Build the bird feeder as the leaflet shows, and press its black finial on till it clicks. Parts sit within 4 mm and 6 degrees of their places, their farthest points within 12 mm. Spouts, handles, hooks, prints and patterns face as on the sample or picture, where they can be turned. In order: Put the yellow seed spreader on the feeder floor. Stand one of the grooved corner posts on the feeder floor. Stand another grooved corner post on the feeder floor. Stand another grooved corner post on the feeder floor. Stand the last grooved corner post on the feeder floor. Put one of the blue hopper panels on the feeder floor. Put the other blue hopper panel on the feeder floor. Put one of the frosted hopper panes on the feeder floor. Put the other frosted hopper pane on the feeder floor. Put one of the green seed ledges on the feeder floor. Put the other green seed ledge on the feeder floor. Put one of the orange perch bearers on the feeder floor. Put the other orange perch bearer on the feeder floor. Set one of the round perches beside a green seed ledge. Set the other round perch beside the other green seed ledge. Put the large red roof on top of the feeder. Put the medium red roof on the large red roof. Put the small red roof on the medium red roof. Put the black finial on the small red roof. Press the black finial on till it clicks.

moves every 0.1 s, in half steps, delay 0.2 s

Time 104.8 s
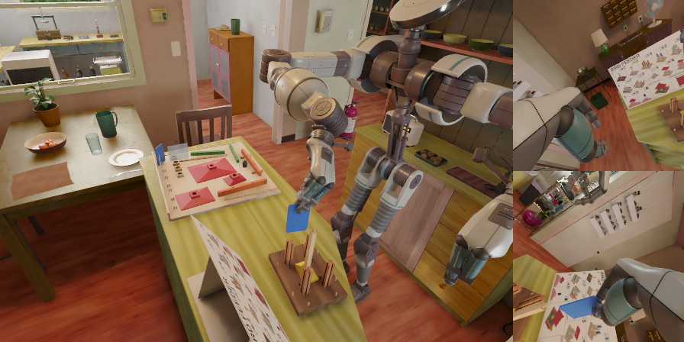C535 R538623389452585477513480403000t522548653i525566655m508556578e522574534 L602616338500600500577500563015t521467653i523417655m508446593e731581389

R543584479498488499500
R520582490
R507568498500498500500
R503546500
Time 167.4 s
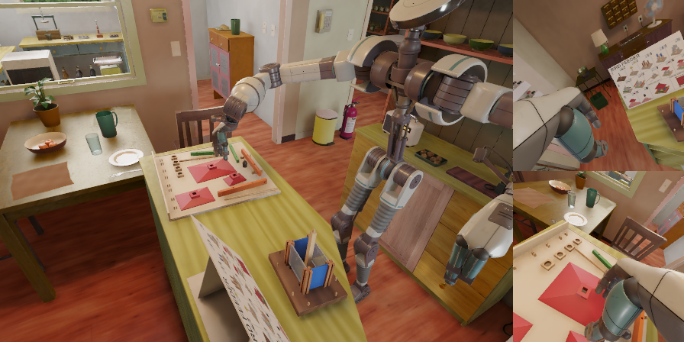C535 R461678549502596473456525586055t521515654i530590655m506590655e524611642 L602616338500600500577500563015t521467653i523417655m508446593e731581389

R455518594503520492500t500511500i500494500m500495500
R454516593503522492500t500512500e511490523
R454516593504522495500t500511500e508490519
R458522583504518495500t500506499i500495499m500497499e506496515
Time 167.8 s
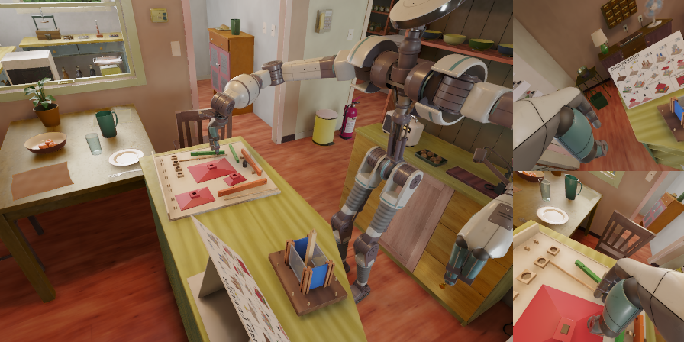C535 R451681570504597474472526592033t521527654i530581655m506581655e527610648 L602616338500600500577500563015t521467653i523417655m508446593e731581389

R466530572504516495500t500501500i500499500m500499500
R479532544502510497500t500502500
R490528517500504500500i500502500m500501500
R499520502
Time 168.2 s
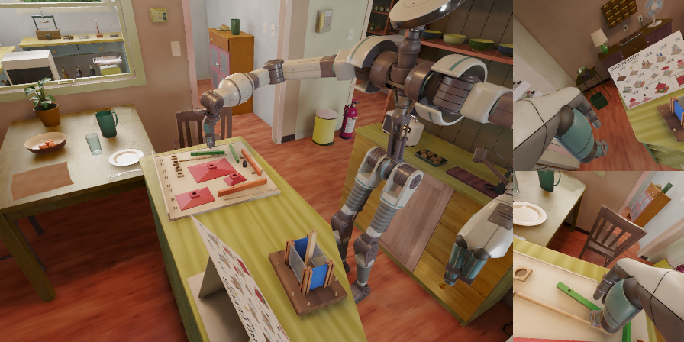C535 R443686587504597475486525596023t522535653i530578655m506579654e528610650 L602616338500600500577500563015t521467653i523417655m508446593e731581389

hold
R501500498
hold
Rt500489500i500494500m500493500
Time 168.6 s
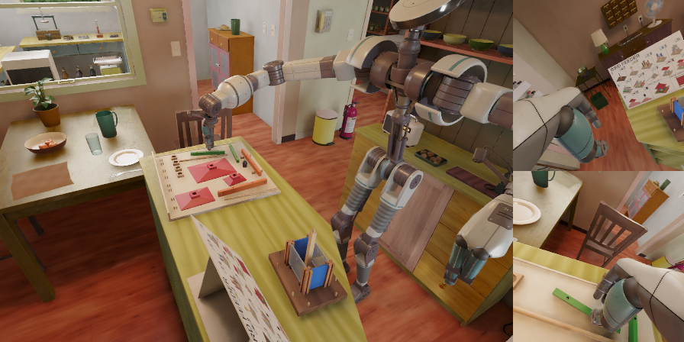C535 R442689588504597475486525596022t522537653i530579655m506579654e528611650 L602616337500600500577500563015t521467653i523417655m508446593e731581389

Rt500485500i500490498m500489497
Rt500485500i500489497m500489496
Ri500488496m501489495
Ri500490496m501491496
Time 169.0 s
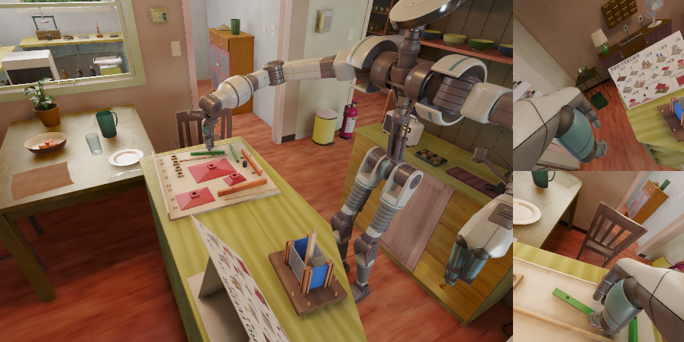C535 R442690588504597475486525596026t522524654i530570653m506570652e528611650 L602616338500600500577500563015t521467653i523417655m508446593e731581389

Ri500493498
hold
hold
hold
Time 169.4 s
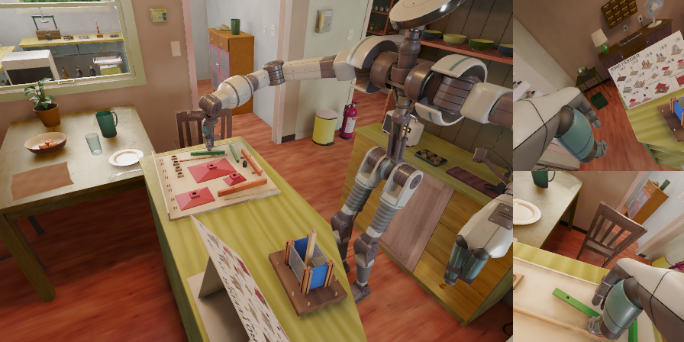C535 R442690588504597475486525596020t522520654i530560650m507561648e528611650 L602616338500600500577500563015t521467653i523417655m508446593e731581389

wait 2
R500516500
R500530500
R500536500
R500530497
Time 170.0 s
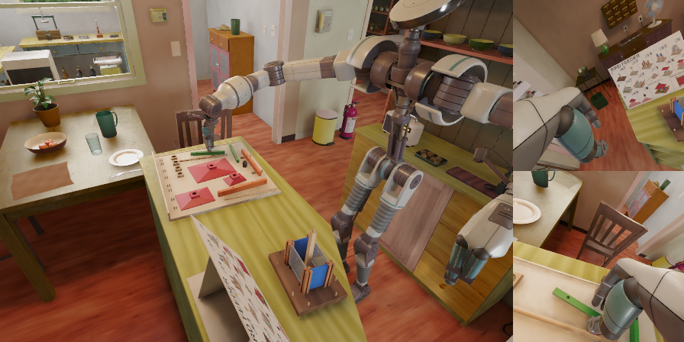C535 R442694588504597475486525596020t522520654i530560650m507561648e528613649 L602616338500600500577500563015t521467653i523417655m508446593e731581389

R500520497
hold
hold
Ri499502501
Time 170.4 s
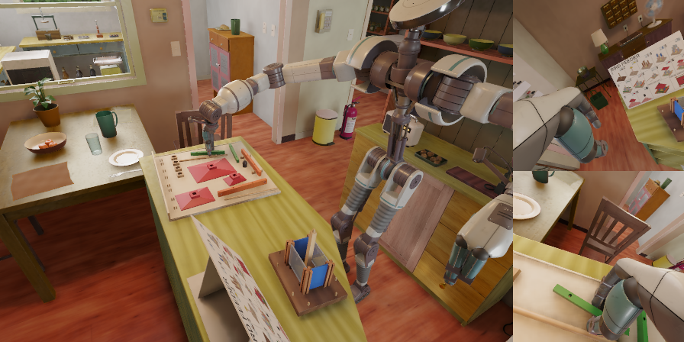C535 R442697588504597475486525596019t522520654i530559649m507561648e528615648 L602616338500600500577500563015t521467653i523417655m508446593e731581389

Rt500514500i499499499m500498498
Ri500499498
Rm500498498
Rt500509499i501498498
Rt499510499i500496497m500498499
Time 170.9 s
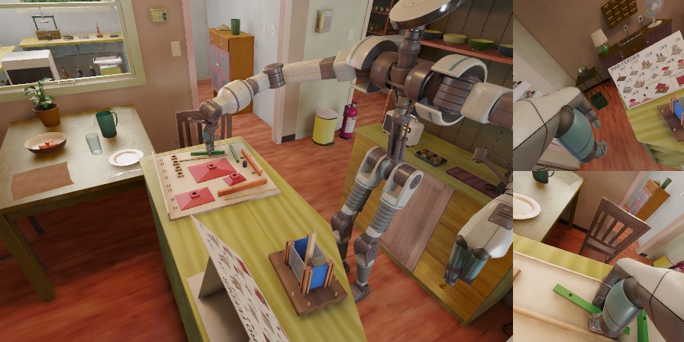C535 R442697588504597475486525596009t522529654i529559648m507559646e528615648 L602616338500600500577500563015t521467653i523417655m508446593e731581389

Rt499511499i500493497m500497498
R500500500t498511499i499491496m500495497
Ri499492497m500494496
Rt498511498i499492496m501493495
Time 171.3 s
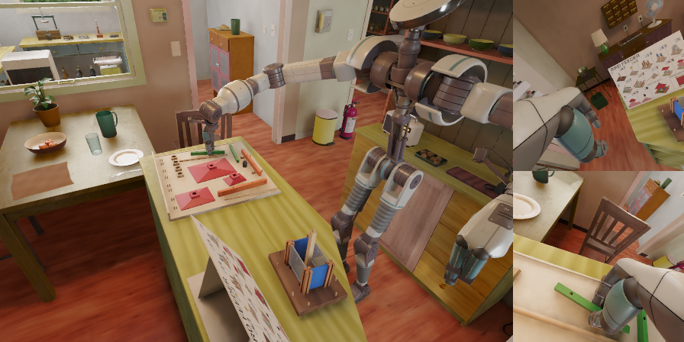C535 R442697588504597475486525596008t521531654i530559648m506560647e528615648 L602616338500600500577500563015t521467653i523417655m508446593e731581389

hold
hold
Rt500488499i500501501m499500501
Rt502488499m499501501
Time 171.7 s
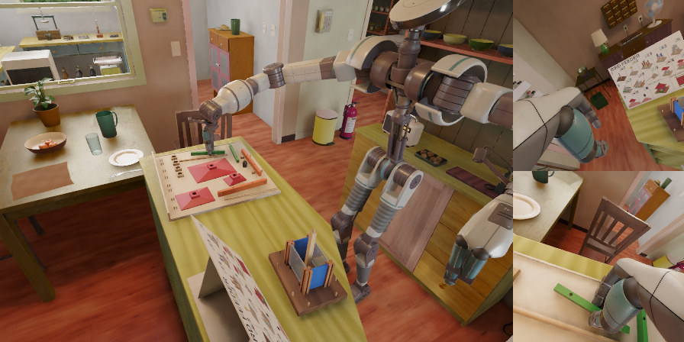C535 R442697588504597475486525596008t520530655i530557648m508559646e528615648 L602616338500600500577500563015t521467653i523417655m508446593e731581389

Rt504487499i499503501
Rt501486499i500502501m499501501
Rt498493499m499501501
Rt497499499
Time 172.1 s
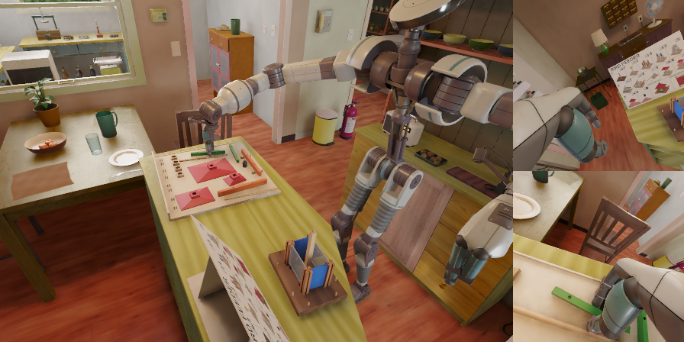C535 R442697588504597475486525596024t523515654i529559649m507559647e528615648 L602616338500600500577500563015t521467653i523417655m508446593e731581389

Ri501500500
Rt500503500
Rt500502500i500499500
hold
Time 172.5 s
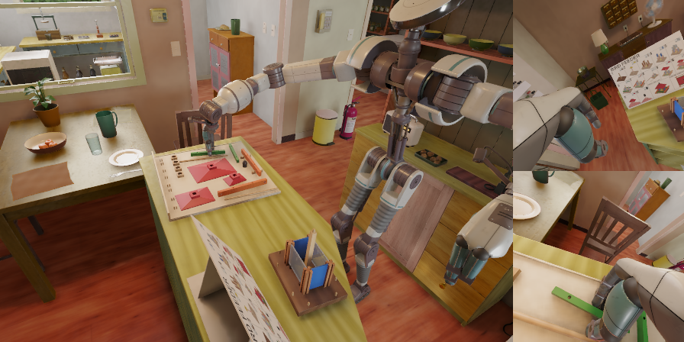C535 R442697588504597475486525596025t520514653i530559649m506560647e528615648 L602616338500600500577500563015t521467653i523417655m508446593e731581389

Ri499500500
hold
Rt500514500i500498497m500496496
Rt500515500i500497497
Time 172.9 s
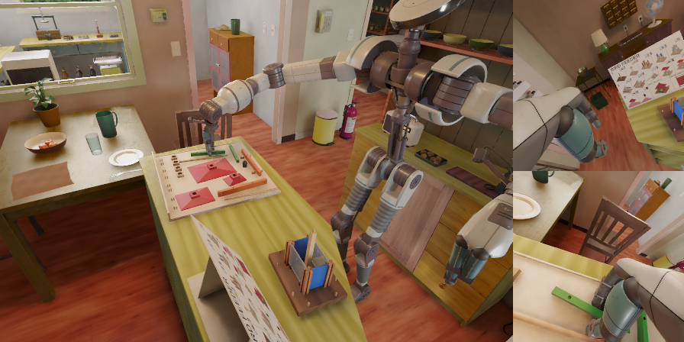C535 R442697588504597475486525596024t520515653i529558649m506560647e528615648 L602616338500600500577500563015t521467653i523417655m508446593e731581389

Rt501514500i500497497
Rt501508500
Rt501512500i500497499
Rt501510500i500496498m501498498
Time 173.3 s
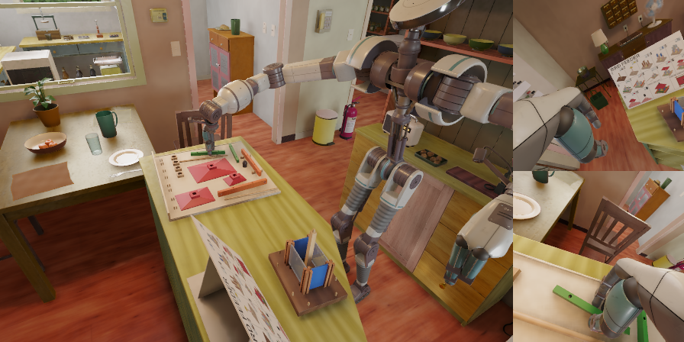C535 R442697588504597475486525596009t521527653i529556646m506557644e528615648 L602616338500600500577500563015t521467653i523417655m508446593e731581389

Rt500510500i500494497m501497497
Rt500510500i500492495m501496496
Ri499490494m500495496
Ri499490493
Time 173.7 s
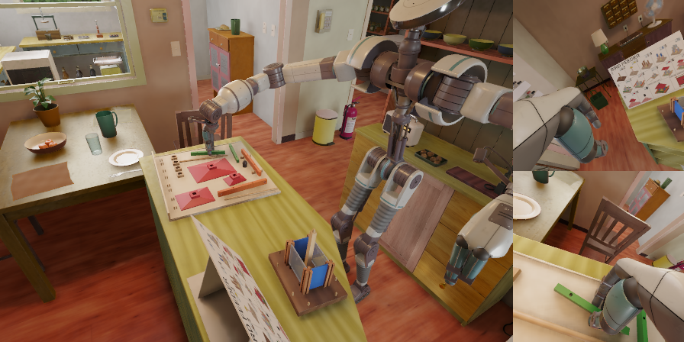C535 R442697588504597475486525596008t521528655i530556646m507557643e528614648 L602616338500600500577500563015t521467653i523417655m508446593e731581389

hold
hold
R500486500
R501468498
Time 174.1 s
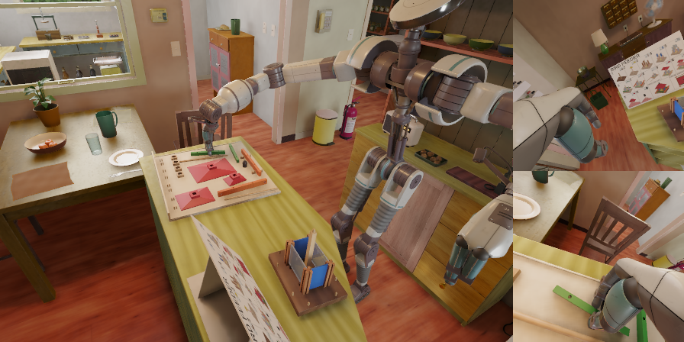C535 R442697588504597475486525596008t520526656i529552644m508555642e528614648 L602616338500600500577500563015t521467653i523417655m508446593e731581389

R503446490500498500500e496476505
R509440477500494500500e494474501
R521450448500486500500e492486491
R534470418501478498500e487498478
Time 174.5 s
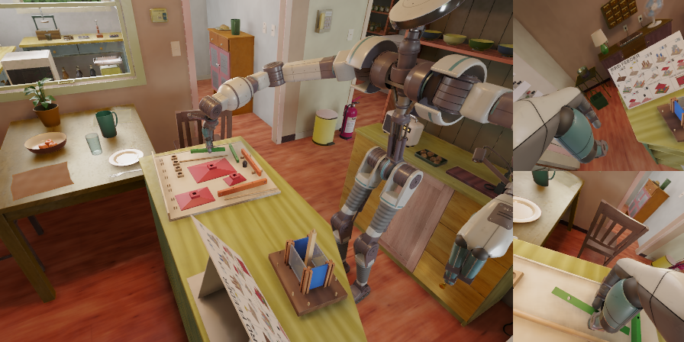C535 R443687585504597475484525596008t520525656i529552643m508555642e528610649 L602615338500600500577500563015t521467653i523417655m508446593e731581389

R540480400501474498500e482504467
R538480399500474500500e482506464
R540484400500474500500e483506460
R541486401500474500500e481506456
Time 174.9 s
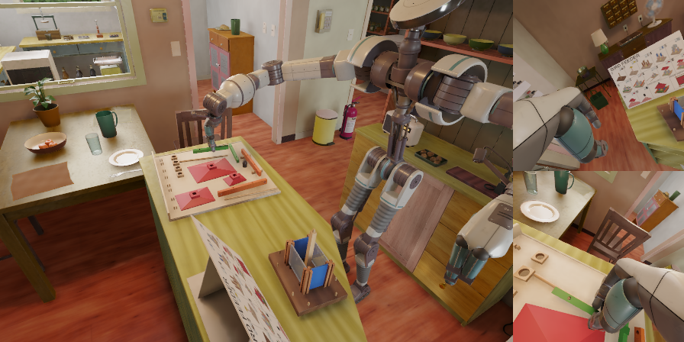C535 R451681566508597477468525591008t520525656i529552643m508555642e524611643 L602616337500600500577500563015t521467653i523417655m508446593e731581389

R540482400498474499500e480506453
R541488401498474499500e481508448
R538484399500474500500e481506446
R538482399498474499500e481502441
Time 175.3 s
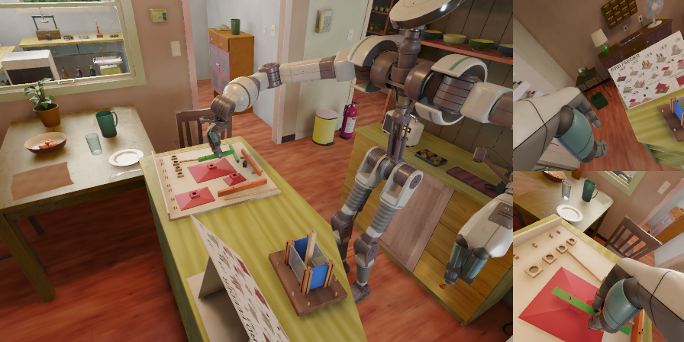C535 R460678544513597479450525583008t520525656i529552643m508555642e520612633 L602616338500600500577500563015t521467653i523417655m508446593e731581389

R541488401498474499500e481504438
R541484401500474500500e482502437
R541484401500474500500e483504432
R540482400498474499500e484502431
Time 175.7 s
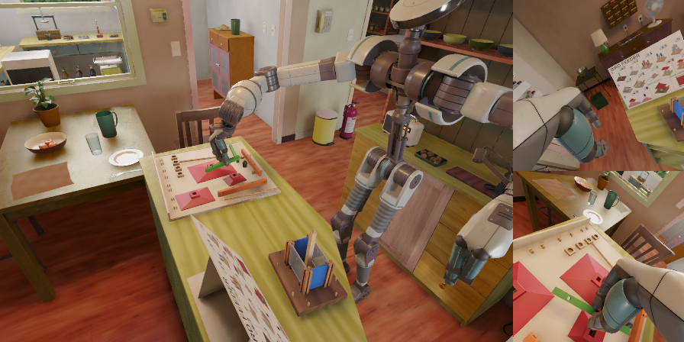C535 R468675522517597482435525572008t520525656i529552643m508555642e516613619 L602616338500600500577500563015t521467653i523417655m508446593e731581389

R540484400498474499500e486500428
R540484400500474500500e489498427
R540482400499474502500e492496424
R541486401498476499500e494496424
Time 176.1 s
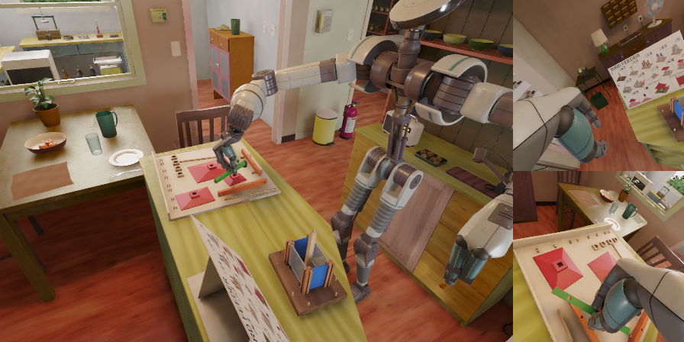C535 R477671500521597486422525558008t520525656i529552643m508555642e513613603 L602616338500600500577500563015t521467653i523417655m508446593e731581389

R541486401498476499500e496496422
R540482400499474502500e498494419
R542484399499474502500e501492418
R541482398499474502500e504490418
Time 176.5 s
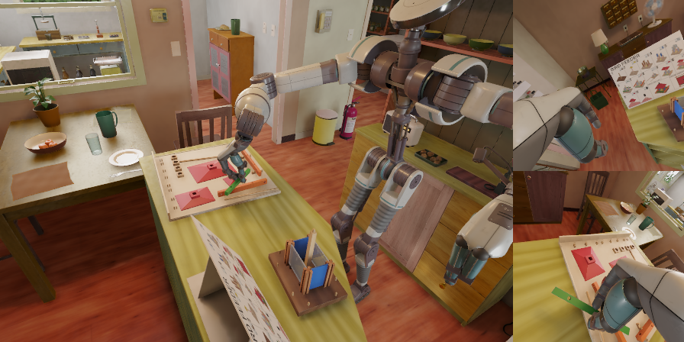C535 R485668481523597489414525544008t520525656i529552643m508555642e512612586 L602616338500600500577500563015t521467653i523417655m508446593e731581389

R540484400498474499500e508490416
R541486401498474499500e512490417
R541482401499474502500e515486416
R541482401499474502500e518486416
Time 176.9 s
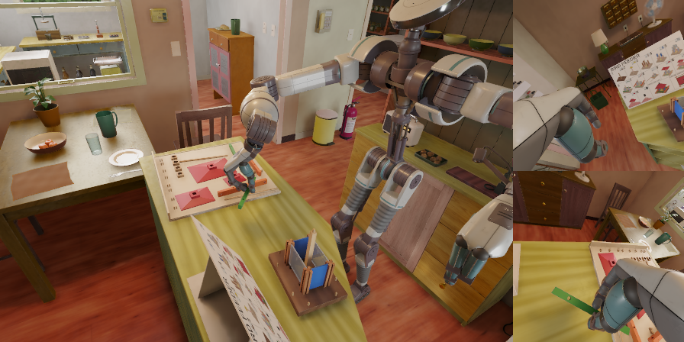C535 R494664457525597495406526524008t520525656i529552643m508555642e513609567 L602616338500600500577500563015t521467653i523417655m508446593e731581389

R541486401497474500500e520486416
R541484401497474500500e525486416
R541482398499474502500e529484414
R542484399499476502500e533482412
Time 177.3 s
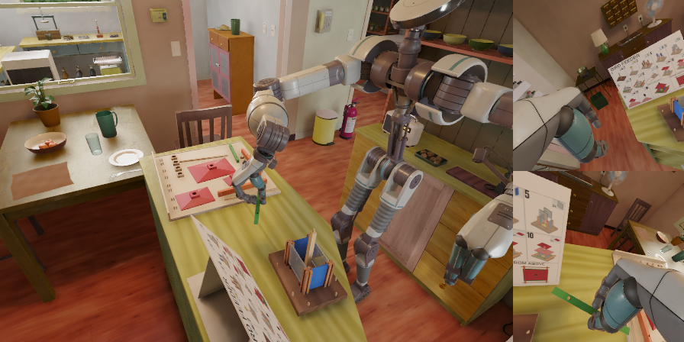C535 R502661438526597499404526507008t520525656i529552643m508555642e518606549 L602616338500600500577500563015t521467653i523417655m508446593e731581389

R542486399497476500500e538484416
R541482401497474500500e542480417
R541484401497474500500e543466415
R541494401499474502500e548460416
